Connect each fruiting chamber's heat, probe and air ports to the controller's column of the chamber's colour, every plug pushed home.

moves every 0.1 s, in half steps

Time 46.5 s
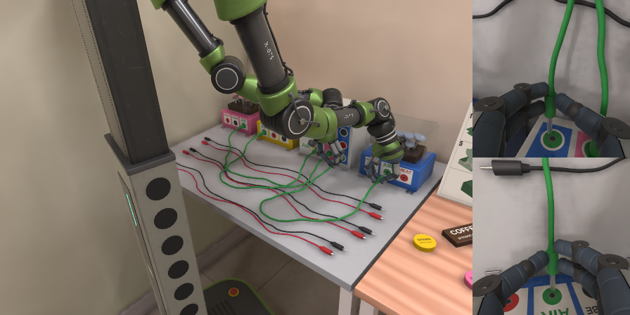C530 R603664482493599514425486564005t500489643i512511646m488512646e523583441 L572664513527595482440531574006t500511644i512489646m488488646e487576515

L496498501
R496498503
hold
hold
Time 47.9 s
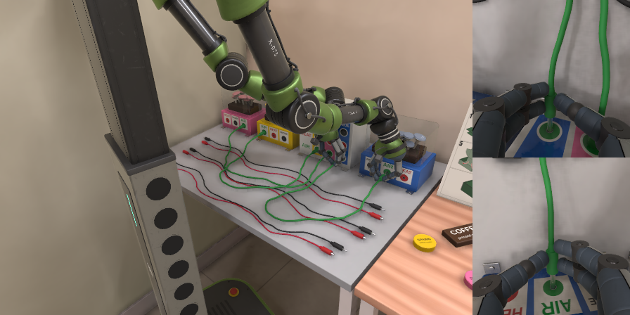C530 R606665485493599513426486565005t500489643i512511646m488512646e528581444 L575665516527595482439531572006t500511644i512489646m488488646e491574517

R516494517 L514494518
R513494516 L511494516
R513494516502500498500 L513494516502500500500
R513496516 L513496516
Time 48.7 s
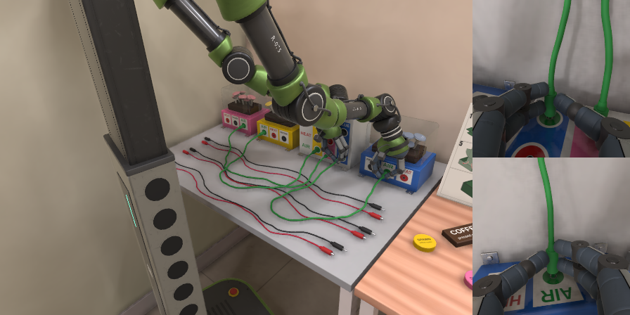C530 R609664488493599513426486565005t500489643i512511646m488512646e533578448 L579664520526595482439530573006t500511644i512489646m488488646e497570518

R521496522 L518498521
R516496519 L516498517
R514494518 L515496515501498496500
R513496516
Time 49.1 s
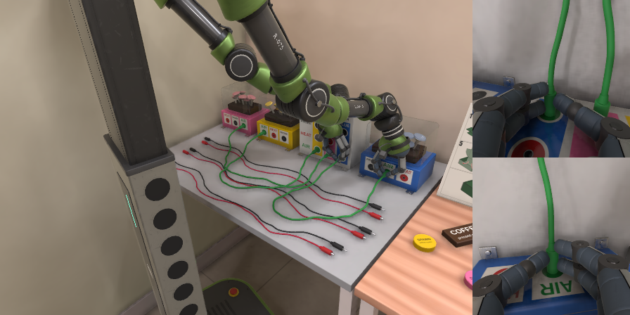C530 R611664490493599513426486565005t500490643i512511646m488512646e535577449 L580664521526595482439530573005t500511643i512489646m488488646e499568519

R508496511 L508498509
R501496504 L500500502500500498500
R498498500 L498500498
R496498499 L495500497
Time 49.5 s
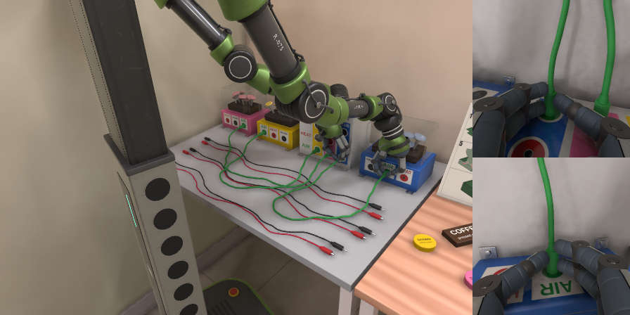C530 R611664490493599513425486565005t500490643i512511646m488512646e534578449 L579664521527595482439531573005t500510643i512489646m488488646e497570519

hold
hold
R498498500
hold
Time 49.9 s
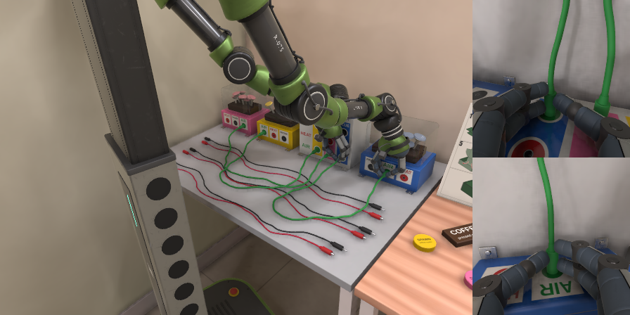C530 R610664490494599514425486565005t500490643i512511646m488512646e533578448 L579664521527595482439531573005t500510643i512489646m488488646e496571518

hold
Rt500515493i500486494m500486494 L498498500t500485493i500513495m500514494
R496494501t500506498i500494497m500494497 L498494500t500494497i500505497m500506497
R495482497t500495502i500504500m500503500 L490480502t500505501i500496500m500497500
R494466491498500500500t500491502i500507500m500506500 L476462503t500509502i500493501m500494501
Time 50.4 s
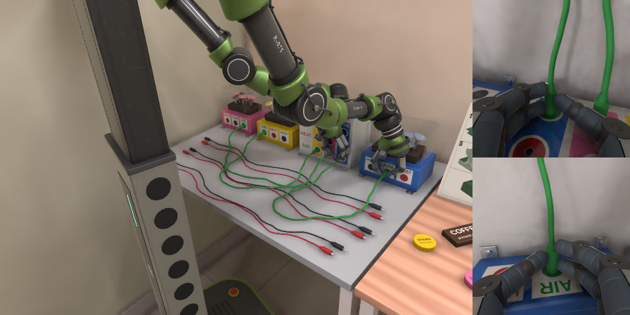C530 R610663489494599514425486565008t500488644i512513646m488513646e532579447 L579663521527595482439531573008t500512644i512488645m488487646e495571518

R489454476498506500500t500490502i500507501m500507501 L447448509500494502500t500510502i500492501m500493501
R480454461498514500500t500494501i500505501m500505501 L415446515498488502500t500506502i500495501m500495501
R474464450498526500500 L389456528499478504500
R471476449498536500500 L374470541499472506500
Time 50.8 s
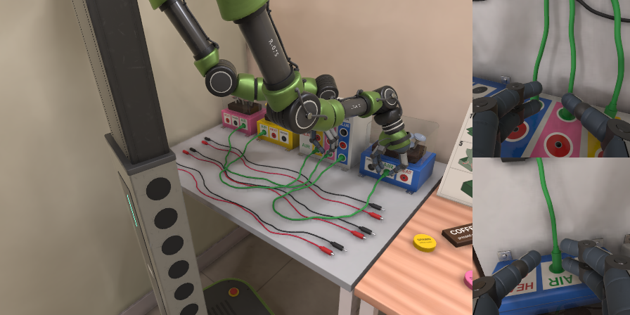C530 R608657485494599513430487570021t500480646i512518647m488519647e528581443 L569656523527595483435530569022t500520646i512482646m488482647e481580519

R472486451498542500500 L368482555500466508500
R473492454498544500500 L368492565500464508500
R475494458496544501500 L371496570500460508500
R476494460496544501500 L372498572500458508500
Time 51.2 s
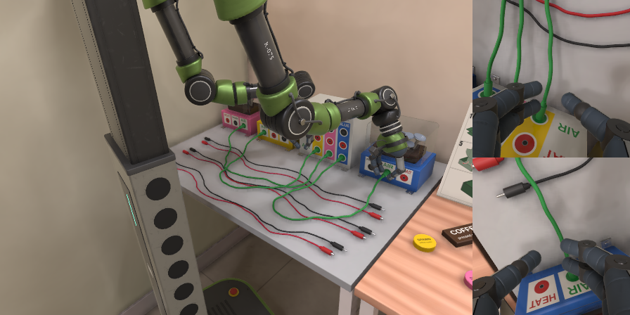C530 R604655476498599513450488586021t500480646i512518647m488519647e524583440 L546654534526596489420527553022t500520646i512482646m488482647e463586521

R476494462496544501500 L372498572500456508500
R476494462496544501500 L372500574499456506500
R474496462496544501500 L374500574501454504500
R477496464498544500500 L374500576502454502500
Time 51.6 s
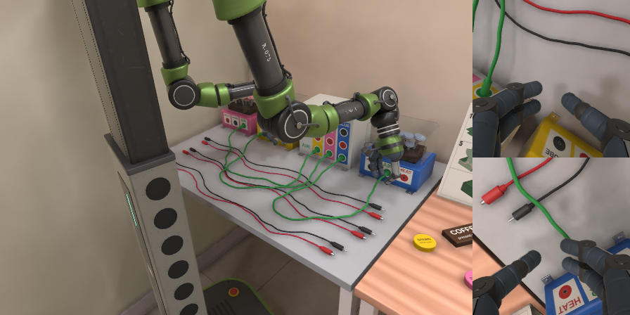C530 R600655470501599512473489596021t500480646i512518647m488519647e521584438 L526654547525597495409525532022t500520646i512482646m488482647e447588520

R477496464498544500500 L374500576502454502500
R477498464498544500500 L374502576502454502500
R477498464496544501500 L374502574503452504500
R477500466496544501500 L376502573505452505500
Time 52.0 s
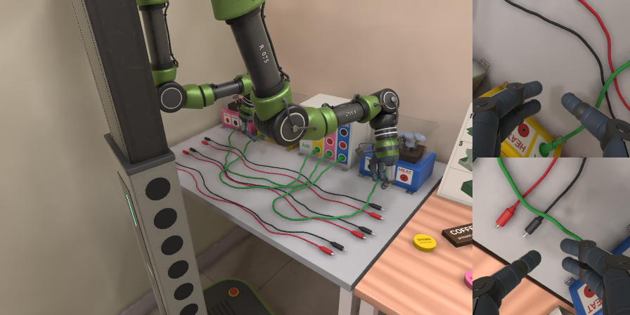C530 R597654465503599510494490599021t500480646i512518647m488519647e519585436 L509654558525597501404525511022t500520646i512482646m488482647e436588516

R479500465496546501500 L376502573505452505500
R479502463498546500500 L376502575504452507500
R479504463498544500500 L376504575504452507500
R477508464498544500500 L376506575502454510500
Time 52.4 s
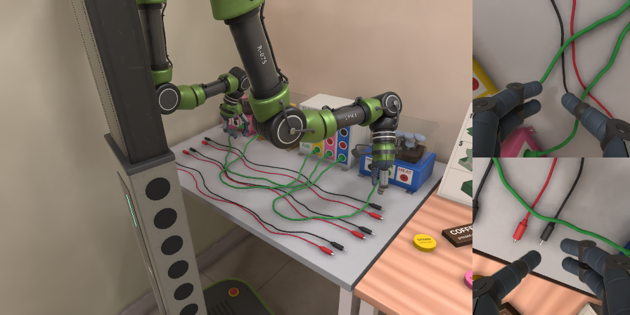C530 R594655459505600508521491597021t500480646i512518647m488519647e518586434 L487655572520598509404521482022t500520646i512482646m488482647e431588510

R477514464498544498500 L376508575500456512500
R477520464498544498500 L377512577498456513500
R477526466500544498500 L379516577496456513500
R480534469500544498500 L379522577496458513500
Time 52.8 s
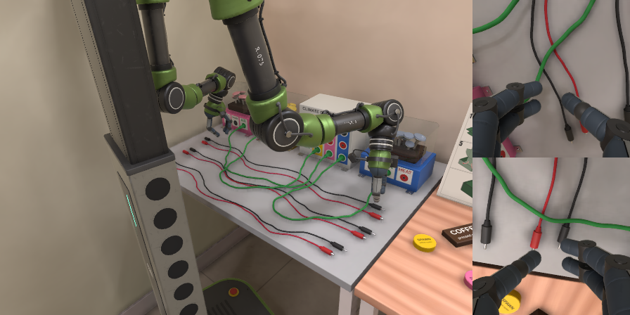C530 R590658454508600505544492589021t500480646i512518647m488519647e516586432 L468657584512599511410515459022t500520646i512482646m488482647e435588509

R483540477498542500500 L384532574493460514500
R489542484496540501500 L392540570489462514500
R492538489496534503500 L417550555488468513500
R495532493496526503500 L442552538490476510500
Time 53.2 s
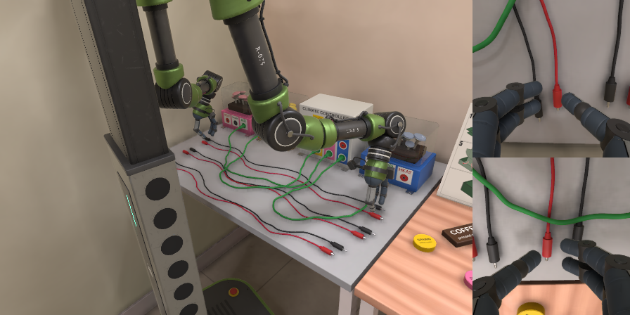C530 R589665451508600502562494578021t500480646i512518647m488519647e518586432 L452664594503600507419507441022t500520646i512482646m488482647e441589518

R497522496498516502500 L467538521493486507500
hold
L492506502
hold
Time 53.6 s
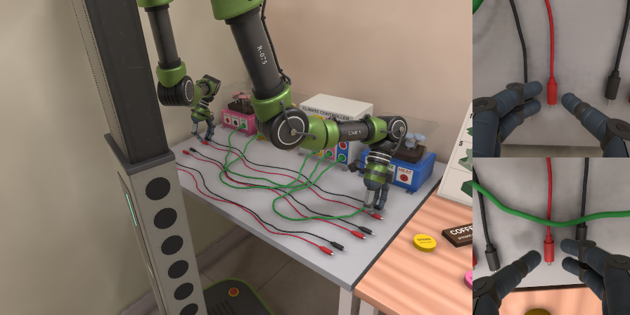C530 R589667451507600501566495575021t500480646i512518647m488519647e519585433 L449667596500600505422503438022t500520646i512482646m488482647e442588523

hold
L500500500
R498502498 L500502500
R498514498500500502500 L502514500500498500500
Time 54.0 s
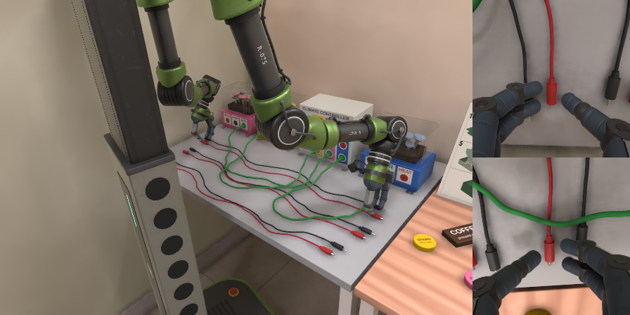C530 R589667451507600501566495575021t500480646i512518647m488519647e519585433 L449668596500600505422503438022t500520646i512482646m488482647e442588523

R498526498499500504500 L502526498500496498500
R500532498 L502532498
R500532500 L500530498
R500522500 L500520498500498500500
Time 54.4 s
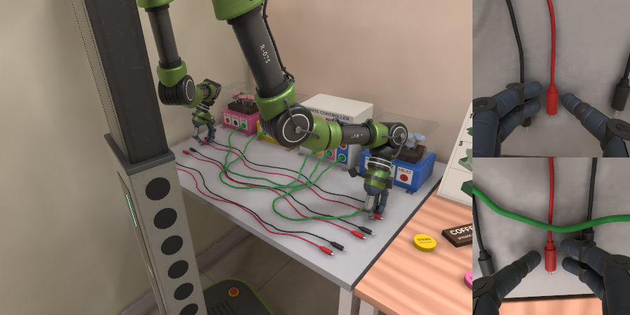C530 R589672451505600500566496575021t500480646i512518647m488519647e522585434 L449672596501600505423504436022t500520646i512482646m488482647e442588525

hold
L498506498
hold
hold
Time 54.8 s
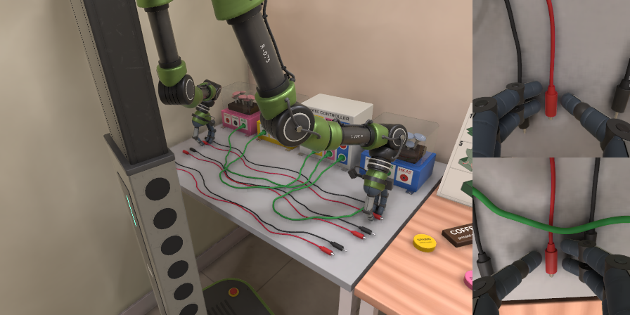C530 R588673451505600500566497575020t500481645i512518647m488519647e523584434 L449673596500600504423503436021t500519645i512482646m488482647e442588526

Lt500501500
hold
Rt500499501
Rt500503501i500495500m500496500 Lt500497500i500504500m500505500
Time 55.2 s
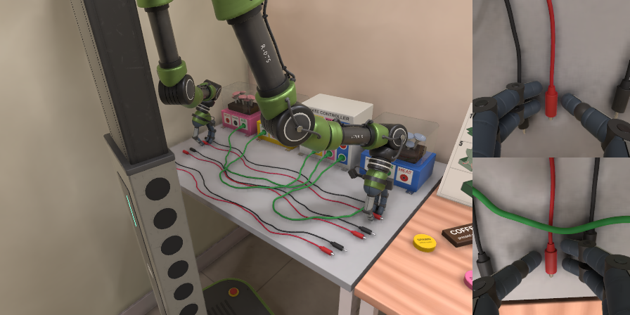C530 R589673451505600500566497575021t500481645i512518647m488519647e523584434 L449673596500600504423503436021t500519645i512482646m488482647e442588526

Rt500504501m500495500 Li500505500
Rt500504500i500494500m500495500 Lt500496501m500506500
R498504500502500500500t500505500i500495500m500495500 Li500505500m500505500
Rt500501500i500499500m500499500 Lt500496500i500504500
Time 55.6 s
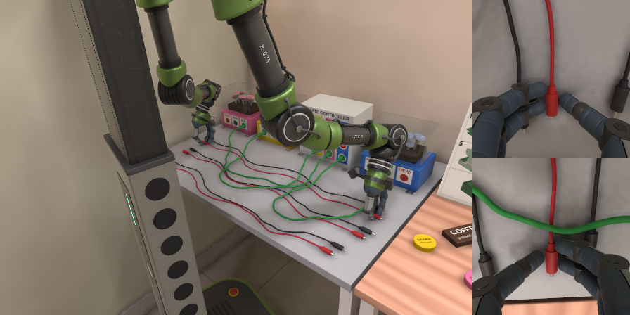C530 R588673450505600500566497575011t500484646i512512647m488513647e523584434 L449673596500600504423503436013t500517646i512487647m488488647e442588526

R500504502t500507498i500495498m500495498 Lt500494500
Rt500515494i500489496m500489496 Lt500494498i500503499m500504498
Rt500522490i500484493m500484493 Lt500487494i500509496m500511495
Rt500520490i500484493m500484493 Lt500480490i500515493m500517492
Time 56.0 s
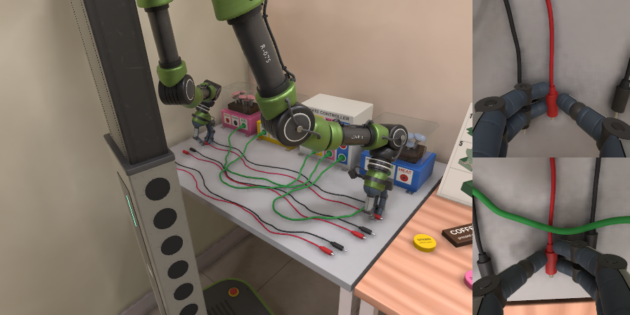C530 R588673451504600500566497575006t500488644i512510646m488511646e523584434 L449673596500600504423503436007t500514644i512490646m488490646e442588526

Rt500520490 Lt500480490i500516493m500517492
Li500515493
hold
hold
R500484502 L502486500
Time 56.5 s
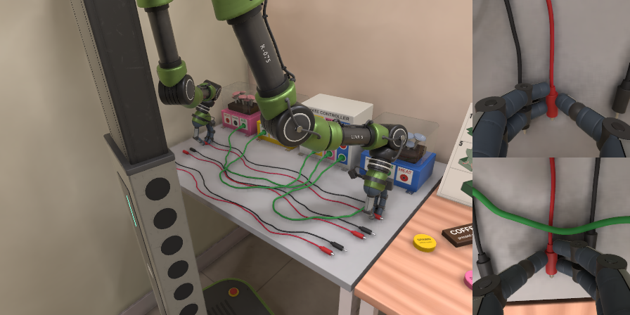C530 R588673451505600501566497575005t500488644i512510646m488511646e523584434 L449673596500600505423503436006t500513644i512490646m488490646e442588526

R501468504502498498500 L502470502500502500500
R502446510503488493500 L503456504500512500500
R502434518504478489500 L504450507502524498500
R501430535506466489500 L506452509502534498500
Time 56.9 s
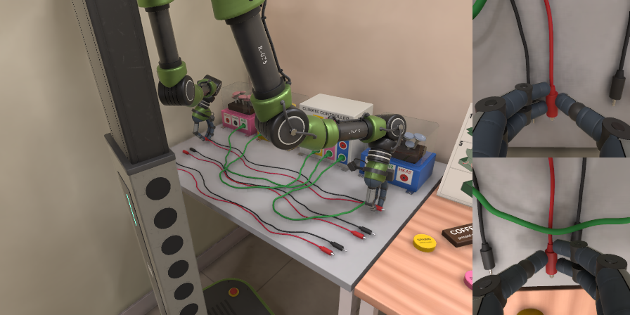C530 R589665453508600502561493579005t500488644i512510646m488511646e519586433 L450667597501600505419504442006t500513644i512490646m488490646e442588524

R499434549506458489500 L509456515502542498500
R499444565505454493500 L512462520502546498500
R494456575502452498500 L515468524500548498500
R494464581500452500500 L515476526500550498500
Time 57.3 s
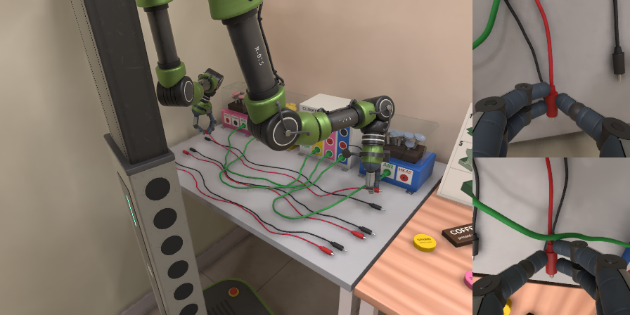C530 R589656463510599507539489592005t500488644i512510646m488511646e515586433 L452661600504600504407505464006t500513644i512490646m488490646e442588523

R492470581498450502500 L516480527502550498500
R487474580497450505500 L515484526502550498500
R485478578497450507500 L515486526502548498500
R485480576499450504500 L513488526502548498500
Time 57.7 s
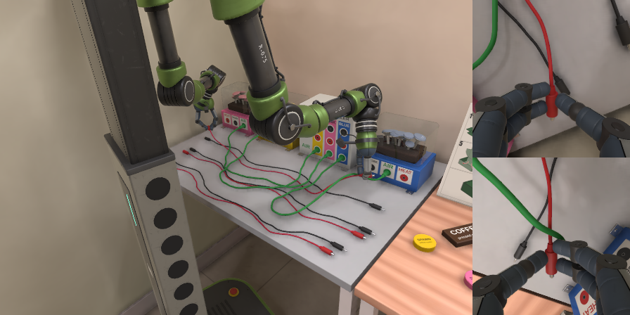C530 R587652476506600508513492599005t500488644i512510646m488511646e517585438 L455658604506600503401506490006t500513644i512490646m488490646e442588523

R484484574500452502500 L514490528502548498500
R481486571500452502500 L514494528502550498500
R481486571502450500500 L514494528502550498500
R477486570502450500500 L514496528502550498500
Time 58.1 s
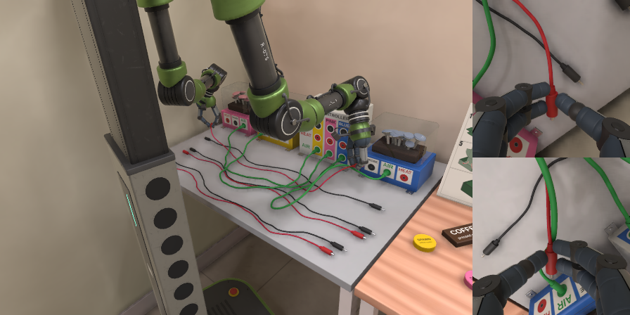C530 R585650488503600509486492599005t500488644i512510646m488511646e517585442 L457658609508600502402508517006t500513644i512490646m488490646e442588524

R475488568504450499500 L514496530501548496500
R473488569504450499500 L514498530501548496500
R469490569504450497500 L514500530502548498500
R465492570504450497500 L514500532504550497500
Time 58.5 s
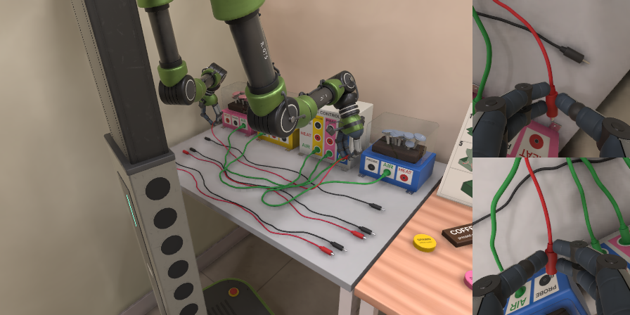C530 R580649500501599511459491591005t500488644i512510646m488511646e516584444 L460658614510599499410509543006t500513644i512490646m488490646e443588525

R459494569504452497500 L514502532504550497500
R453496572504452499500 L515504534502548498500
R450498575504452499500 L515508536502548498500
R445502580504452499500 L514514540502546498500
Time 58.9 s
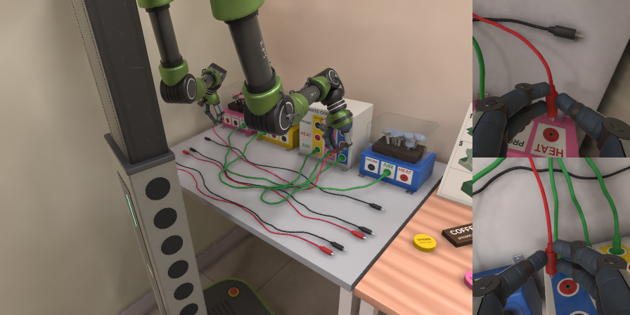C530 R573648512499599512436490577005t500488644i512510646m488511646e514584447 L462659620511599497425510565006t500513644i512490646m488490646e444588528

R445506580504458499500 L512520540502542498500
R453512572502470500500 L512528538502530498500
R467516558 L512530532
R481514536 L508524521
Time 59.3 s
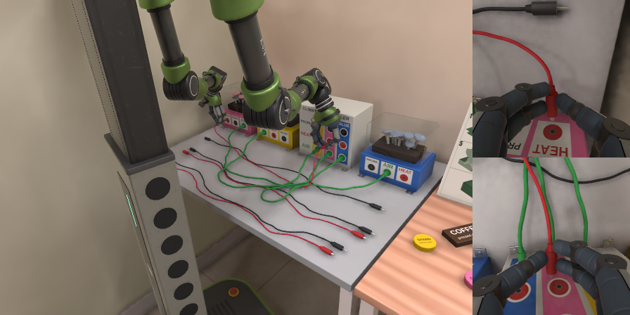C530 R566650523497599512425490565005t500488644i512510646m488511646e513583452 L464663626511599496436511576006t500513644i512490646m488490646e445587533

R491508518502498500500 L506512511
hold
hold
R499498496
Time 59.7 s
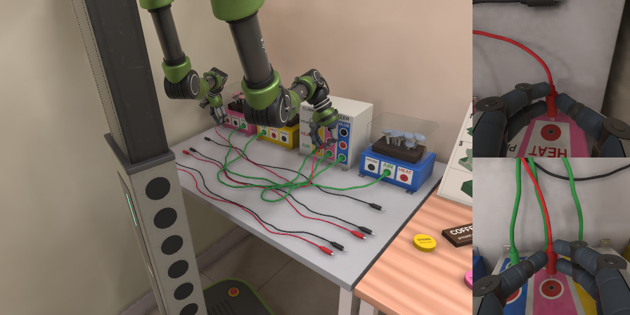C530 R566651525497599513425489565005t500488644i512510646m488511646e513582453 L465664627511599496437511577006t500513644i512490646m488490646e446587535

hold
hold
hold
hold
R501498496 L499498496
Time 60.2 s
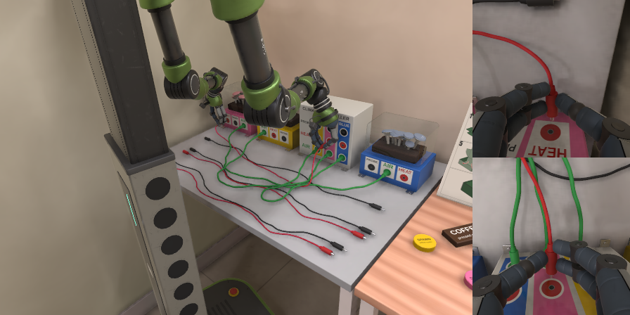C530 R566651525497599513425489565005t500488644i512510646m488511646e513582453 L465664627511599496437511577006t500513644i512490646m488490646e446587535

hold
hold
hold
hold
R505500505498502500500 L507498505500504500500
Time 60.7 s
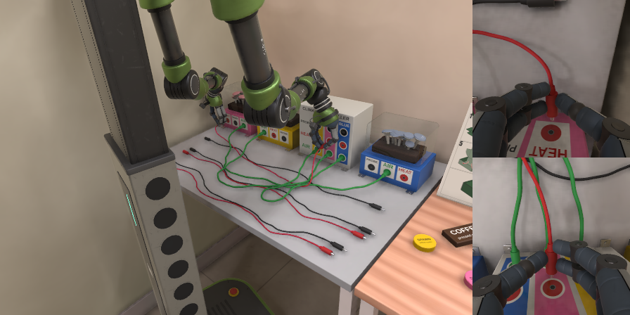C530 R566651524497599513425489565005t500488644i512510646m488511646e513583453 L465664627511599496437511577006t500513644i512490646m488490646e446587535

R511502512 L514496511502506500500
R516500517 L520496517
R518500517 L520496517
R515500513 L517498513
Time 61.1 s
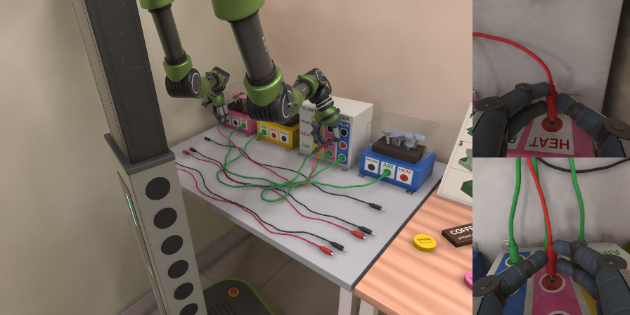C530 R568652527497599512425490566005t500488644i512510646m488511646e515581456 L468664630511599496439510578006t500513644i512490646m488490646e447586537

R512498510 L512498510
R507498507 L509496506
R507496505 L507496505
R509496506 L507496507
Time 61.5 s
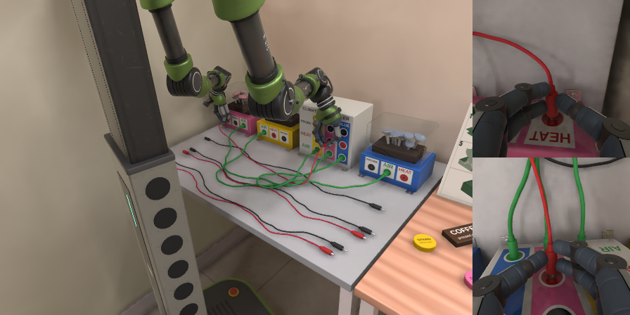C530 R570652528497599512425490566005t500488644i512510646m488511646e517580458 L469664631511599496439510578006t500513644i512490646m488490646e447586539

R512496510 L510496510
R513496512 L513496512
R515496513 L515494513502500498500
R517496515 L517494515
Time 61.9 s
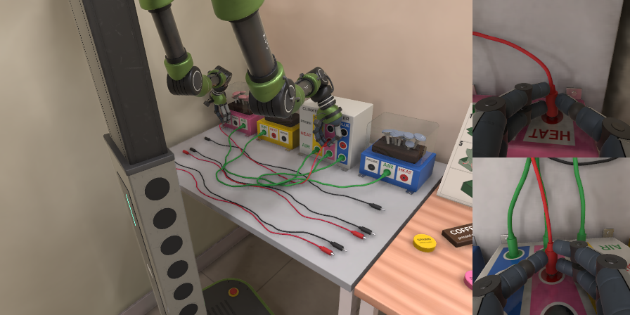C530 R570652529497599511425490566005t500488644i512510646m488511646e518579460 L470664631511599496439510578006t500513644i512490646m488490646e448586541

R520494517 L518494517
R520496518504500497500 L518496517
R518498517 L515498515
hold
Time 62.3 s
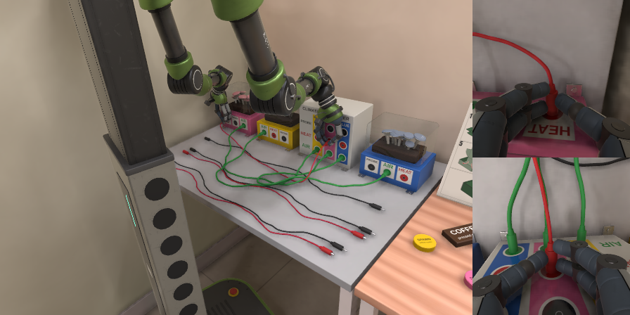C530 R571651530497599512425490565005t500488644i512510646m488511646e519578462 L471664632511599495439511578005t500512644i512490646m488490646e449585542

L515498513
R510498508 L510498508
R502498502502502500500 L502500502
R500500498 L500500498502500500500
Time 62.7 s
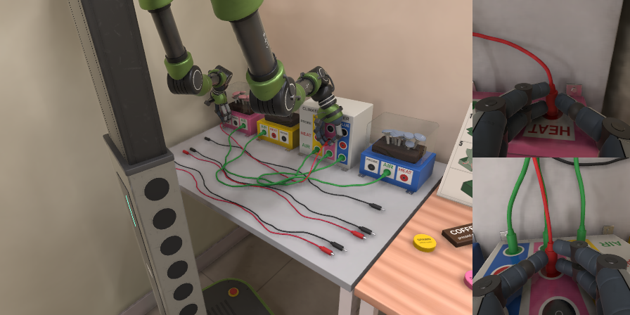C530 R571651530497599512425490566005t500488644i512510646m488511646e519578461 L471664632512599496439511578005t500512644i512490646m488490646e449585542

R497500495 L497500495
hold
hold
hold
hold
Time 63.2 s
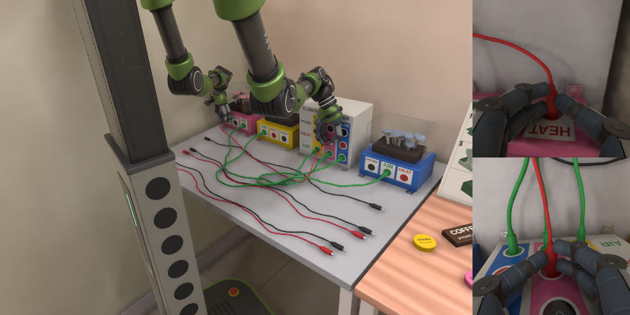C530 R571651530497599512426489566005t500488644i512510646m488511646e518579460 L470664632512599496439510578005t500512644i512490646m488490646e448586541

Rt500516492i500487494m500486494 L500498498t500484492i500512494m500514493
R501496496t500507497i500495497m500495497 L500494498t500493497i500504498m500505497
R504482487t500496501i500505500m500504500 L495478495t500503501i500495500m500495500
R506468470500502500500t500492502i500508501m500507501 L489460486500498500500t500507502i500492501m500492501
R516464438498510500500t500491502i500508501m500507501 L477452464500488500500t500508502i500491501m500491501
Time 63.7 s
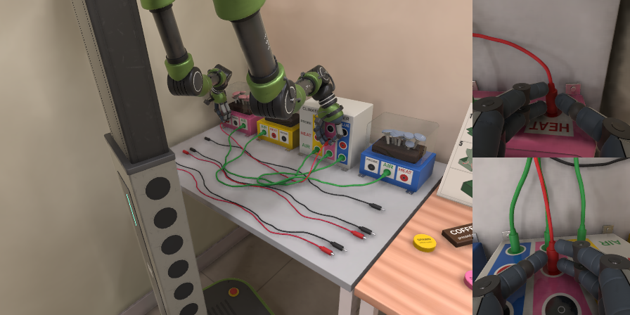C530 R571649529497599512426490566011t500486644i512514646m488514646e517580459 L470662632512599496439510578011t500514644i512487646m488487646e448586539

R524472406498520500500t500494501 L465456438500476502500t500506501i500494501m500494501
R528488384498534502500t500498500i500502500m500502500 L456468421498464502500t500502500
R529502376498542502500 L453478418498456502500
R521510378498548500500 L452488422498452502500
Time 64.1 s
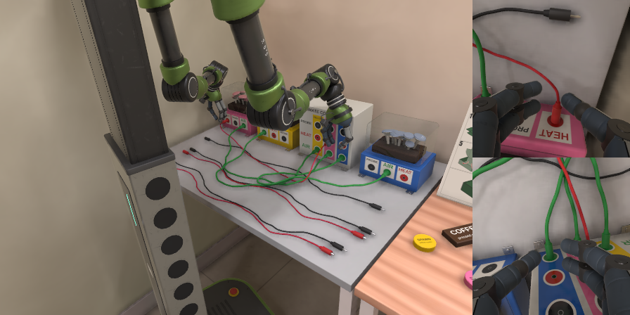C530 R575646515498599512434490574021t500480645i512519647m488519647e515583449 L465656623511599498429510570022t500520645i512481647m488481647e444588529

R513512381496550501500 L453492428498450502500
R504512387496552501500 L454496434498450502500
R497510391496552501500 L455496438498448502500
R494510395496552501500 L455496439498448502500
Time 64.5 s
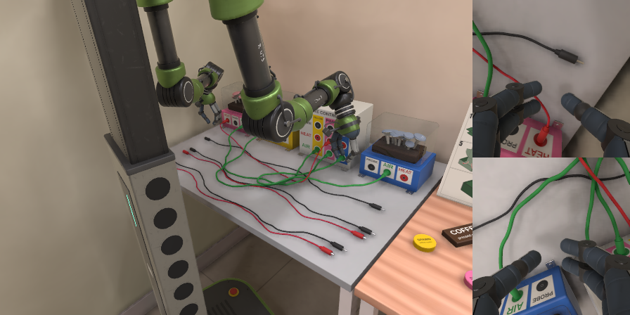C530 R577648495501599511460490591021t500480645i512518647m488519647e512586440 L457655611511599501411509544022t500520645i512481647m488481647e441589520

R490510398496552501500 L456496441498448502500
R488510400498552500500 L456496441499448504500
R488510398498552498500 L456496443499448504500
R488508398501550496500 L458498443497450505500
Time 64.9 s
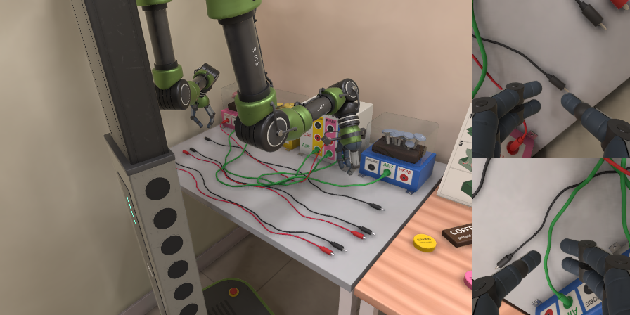C530 R576650479503600509488491599021t500480645i512518647m488519647e508588433 L450655602509600503402508517022t500520645i512481647m488481647e440588514

R485510395501550496500 L458500443498450502500
R485510393503550495500 L456500443498450502500
R485512391503552493500 L456502443498448502500
R485514391503552493500 L456504441498448502500
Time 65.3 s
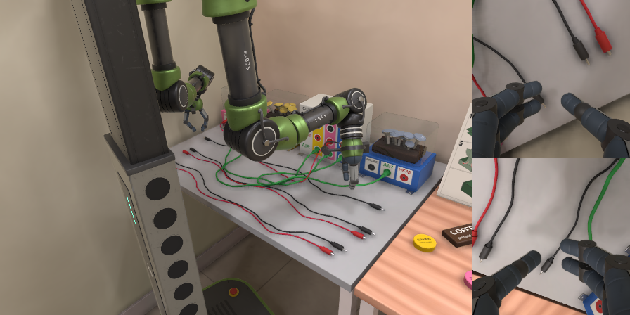C530 R574652462509599509515490598021t500480645i512518647m488519647e500588426 L443655593506600504401507489022t500520645i512481647m488481647e439588509

R485518391501552496500 L456508441498448502500
R485524393498550500500 L453514438498448502500
R485532395496550503500 L453522438498448502500
R486544401495548507500 L455534439498450502500
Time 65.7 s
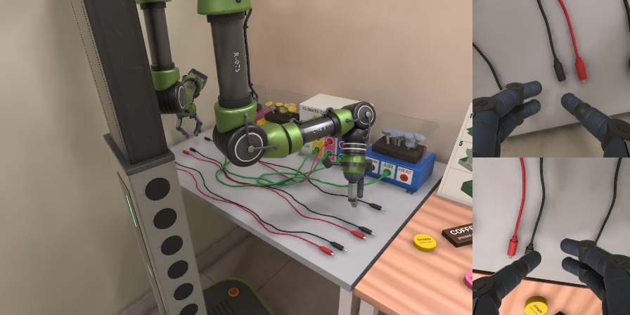C530 R572655445512599506542489590021t500480645i512518647m488519647e494588422 L436657584504600505408506461022t500520645i512481647m488481647e439587503

R489554413494546509500 L459546447498452502500
R491558434494540511500 L469554459498460502500
R494556458496532509500 L480554473498468502500
R495542476497520507500 L489540486498480502500
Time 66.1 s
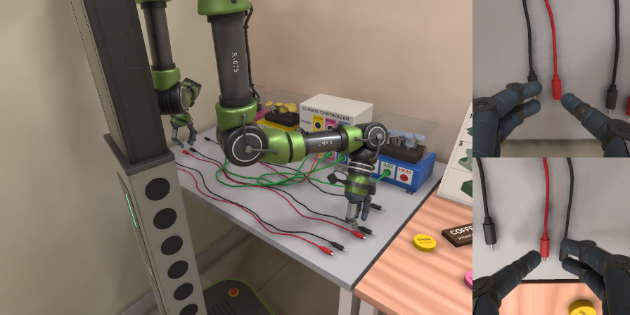C530 R570664433507600502562494578021t500480645i512518647m488519647e496589423 L430665577501600505420504441022t500520645i512481647m488481647e440587501

hold
R499508496
hold
hold
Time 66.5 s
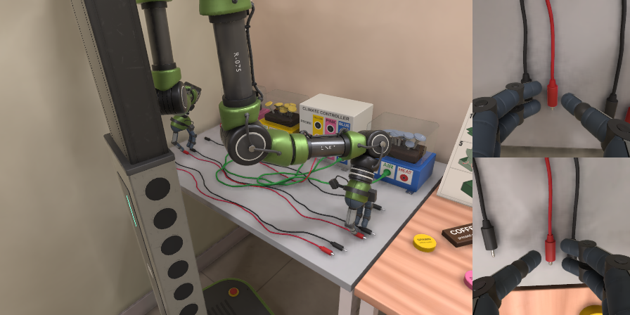C530 R570667432506600501565496576021t500480645i512518647m488519647e498589424 L430667576501600505422504437022t500520645i512481647m488481647e440587502

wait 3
R498500500
hold
hold
R496512499 L496512499500498500500
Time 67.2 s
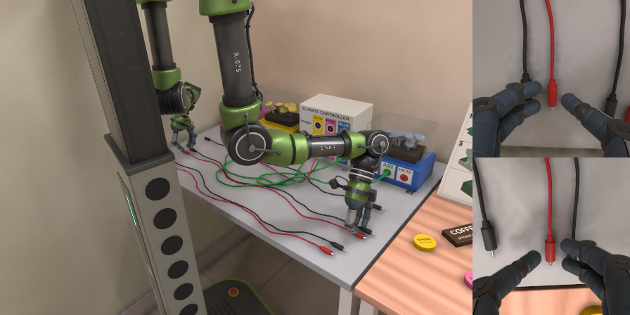C530 R570667432506600501565496576021t500480645i512518647m488519647e498589424 L430667576501600505422503437022t500520645i512481647m488481647e440587502

R494526499498500502500 L496526499
R494534499 L496534499
R496532499 L496532499500498500500
R498522498 L498522500
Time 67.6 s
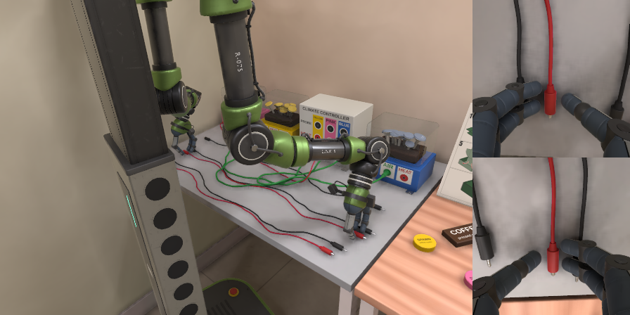C530 R569672432505600500565497576021t500480645i512518647m488519647e499589424 L429672576500600505423503436022t500520645i512481647m488481647e440587503

hold
hold
hold
hold
